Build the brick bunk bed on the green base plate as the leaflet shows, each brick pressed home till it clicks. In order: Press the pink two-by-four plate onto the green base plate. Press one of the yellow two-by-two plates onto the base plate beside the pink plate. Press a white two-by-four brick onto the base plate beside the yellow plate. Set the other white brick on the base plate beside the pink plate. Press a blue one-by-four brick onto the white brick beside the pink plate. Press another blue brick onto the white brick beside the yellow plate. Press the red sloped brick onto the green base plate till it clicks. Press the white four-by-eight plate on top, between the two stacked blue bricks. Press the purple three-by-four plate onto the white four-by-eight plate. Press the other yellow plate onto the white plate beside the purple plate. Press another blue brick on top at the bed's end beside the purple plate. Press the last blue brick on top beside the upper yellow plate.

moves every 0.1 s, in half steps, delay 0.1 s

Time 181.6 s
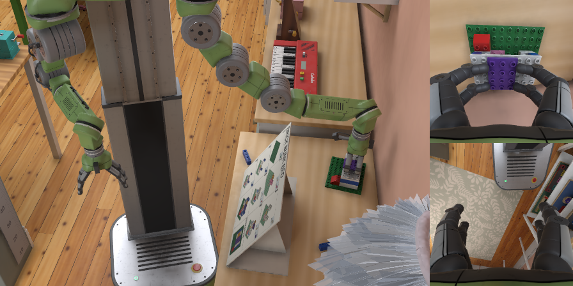C543 R400817539500600500598500518126t518426647i518574647m482574647r482426647e359748604 L616833572499600503532497595041t519530632i518473630m482473630r482529630e542751573

L498506498
Lr500486494
L498502500
L498502500
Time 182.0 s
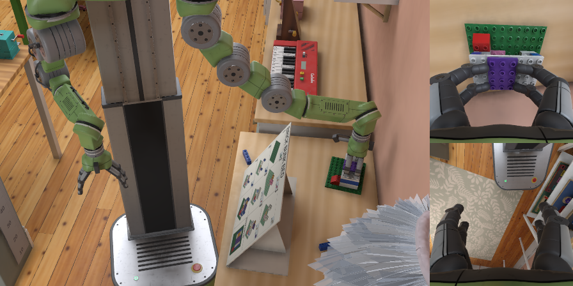C543 R400817539500600500598500518126t518426647i518574647m482574647r482426647e359748604 L616835572499600503532498595041t519530632i518473630m482473630r482529630e542751573

L498502500
L498502500
hold
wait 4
L500502500t500490496i500516493m500516494r500482491
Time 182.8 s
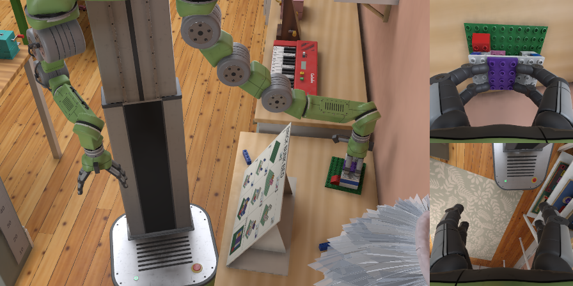C543 R400817539500600500598500518126t518426647i518574647m482574647r482426647e359748604 L616835572499600503532498595041t519530632i518473630m482473630r482529630e542750573

Li500517492r500480490
Lt500489496m500517493
L496502502
L496502500
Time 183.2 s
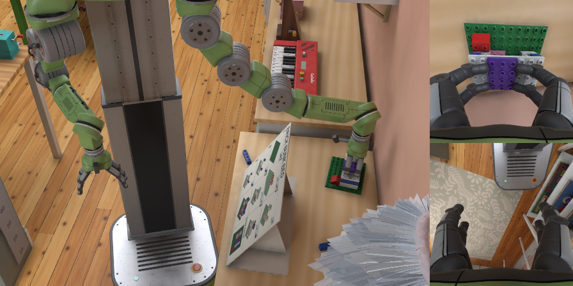C543 R400817539500600500598500518126t518426647i518574647m482574647r482426647e359748604 L616835572499600503532498595041t519530632i518473630m482473630r482529630e543750573

L496502498
hold
L498502496
L498506498
L498512500
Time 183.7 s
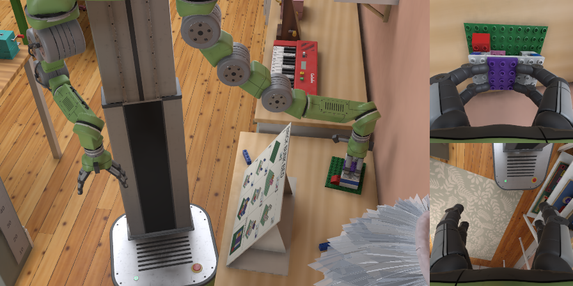C543 R400817540500600500598500518126t518426647i518574647m482574647r482426647e359748604 L616835572499600503532498595041t519530632i518473630m482473630r482529630e543750573

L496520500
L496526500
L496532500m500518493r500481492
L496536498
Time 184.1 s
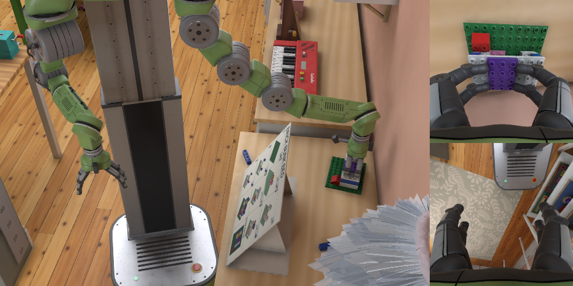C543 R399817540500600500598500518126t518426647i518574647m482574647r482426647e359748604 L616835572501600503532497595041t519530631i518472629m482472629r482529630e544749573

L496536498
hold
hold
L494532501
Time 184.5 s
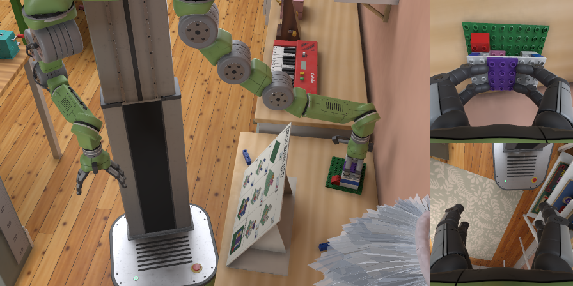C543 R399817540500600500598500518126t518426647i518574647m482574647r482426647e359748604 L616836572501600503532497595041t519530631i518472628m482472629r482529629e545749573

hold
hold
L494516499
L494502499t500492498i500513496m500514496r500485495
L494500501t500497499i500505499m500505499r500495499
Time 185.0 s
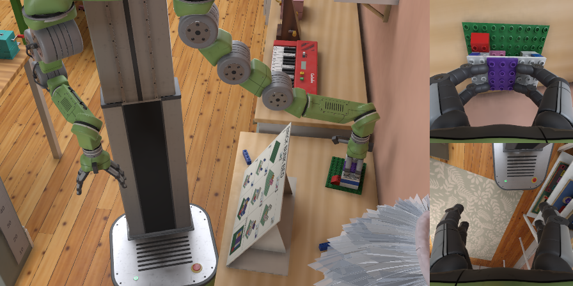C543 R400817540500600500598500518126t518426647i518574647m482574647r482426647e359748604 L616836572500600503532497595041t519530631i518473629m482473629r482529630e543750573

L496500500t500501500i500500499m500499500r500500499
Li500499500r500501500
Lt500503500i500498500m500498500r500502500
Li500497500m500497500r500503501
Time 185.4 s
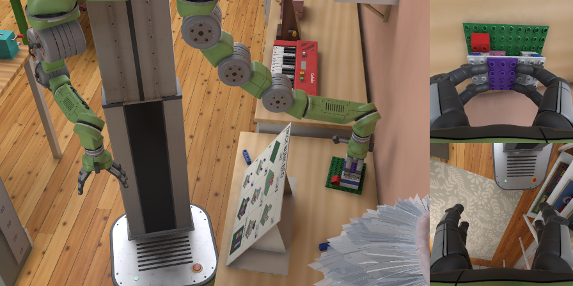C543 R400817539500600500598500518126t518426647i518574647m482574647r482426647e359748604 L616836572500600503532497595042t519531631i518472629m482472629r482529630e543750573

L498498498r500502501
L498484500498500500500t500502500
L498474500494502499500m500498500
L500478502t499500500i500499501m500498501
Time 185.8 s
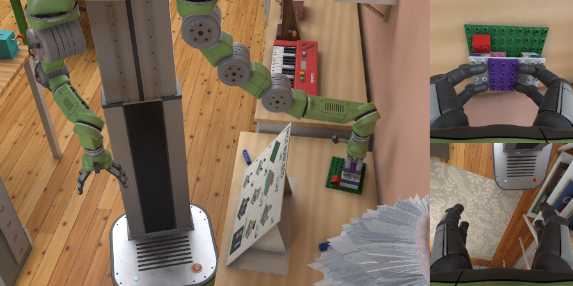C543 R400816539500600500598500518126t518426647i518574647m482574647r482426647e359748604 L616834572499600502532499595047t519533631i518470629m482470629r482531630e541751573

Lt500499500i500499502m500499502
Lt500499500i500498502m500499502r500501501
hold
L500500500
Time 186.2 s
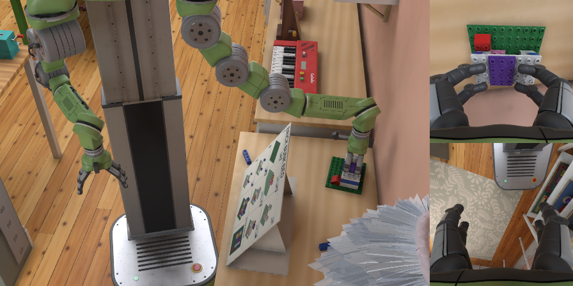C543 R400817540500600500598500518126t518426647i518574647m482574647r482426647e359748604 L616832572500600500532500595049t519533631i518468631m482468631r482532631e541751573

Lt500497500i500503500m500503500r500497500
Lt500495500i500505500m500505500r500495500
hold
Lt500496500i500505500m500505500r500496500
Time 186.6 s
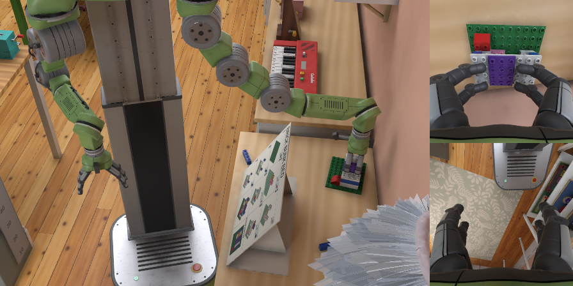C543 R400817539500600500598500518126t518426647i518574647m482574647r482426647e359748604 L616833572500600500532500595041t519528631i518472631m482471631r482529631e541751573

Lt500495500i500505500m500505500r500494500
Lt500495500i500505500m500505500
Li500505500m500505500r500494500
Li500505500m500505500r500494500
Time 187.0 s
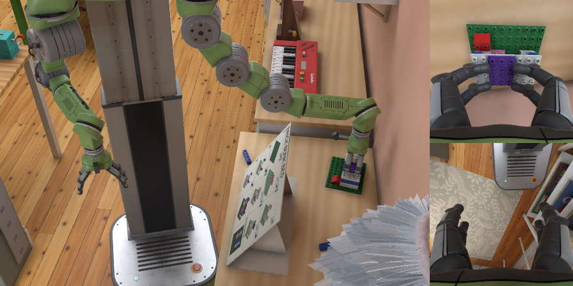C543 R400817539500600500598500518126t518426647i518574647m482574647r482426647e359748604 L616833572500600500532500595031t519524631i518476631m482476631r482524631e541751573

Lt500498500i500505500m500505500r500494500
Lt500497500i500505500m500505500r500494500
Lt500497500i500505500m500505500r500494500
Lt500496500i500505500m500505500r500494500
